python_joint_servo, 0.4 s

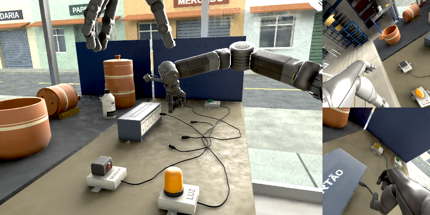R joints 128 42 -122 72 78 -98 122, 627 -431 49, 1 -1 -100, -11 -99 1, 13, tips 16 28 106, 17 67 107, 6 44 70, -10 40 61, -22 40 55. L joints 144 38 -82 82 89 -98 44, 578 199 357, 0 0 -100, -100 0 0, 96, tips 15 12 123, 21 -106 124, 4 -106 125, -13 -107 122, -28 -104 102. Torso joints 103. Base. Camera 448 568 351, 22 -94 -26, -98 -22 -3
right.servo_j([2.232, 0.725, -2.126, 1.251, 1.364, -1.704, 2.121])
right.gripper.move(0.013)
right.move_thumb(0.016, 0.028, 0.106)
right.move_index(0.017, 0.067, 0.107)
right.move_middle(0.006, 0.044, 0.070)
right.move_ring(-0.010, 0.040, 0.061)
right.move_little(-0.022, 0.040, 0.055)
left.servo_j([2.517, 0.662, -1.433, 1.433, 1.549, -1.704, 0.771])
left.gripper.move(0.096)
left.move_thumb(0.015, 0.012, 0.123)
left.move_index(0.021, -0.106, 0.124)
left.move_middle(0.004, -0.106, 0.125)
left.move_ring(-0.013, -0.107, 0.122)
left.move_little(-0.028, -0.104, 0.102)
torso.move(0.103)
base.move(0.000, 0.000, 0.000)

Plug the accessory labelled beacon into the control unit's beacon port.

right.servo_j([2.384, 0.993, -2.182, 1.721, 1.244, -1.675, 2.067])
right.gripper.move(0.015)
right.move_thumb(0.016, 0.026, 0.107)
right.move_index(0.017, 0.069, 0.108)
right.move_middle(0.006, 0.044, 0.073)
right.move_ring(-0.010, 0.040, 0.066)
right.move_little(-0.021, 0.039, 0.059)
left.servo_j([2.509, 0.663, -1.436, 1.435, 1.547, -1.699, 0.772])
torso.move(0.105)
